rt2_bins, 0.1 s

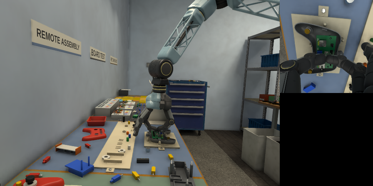R 489 -404 843, 2 -1 -100, 96 -26 2, 0, tips 0 -12 159, 30 95 176, 0 8 160, -30 95 176. Camera 775 347 1103, -26 -96 -11, -97 26 3

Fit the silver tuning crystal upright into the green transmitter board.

0 128 128 128 128 128 128 255 128 128 128 128 128 128 128 128 128 128 128 128
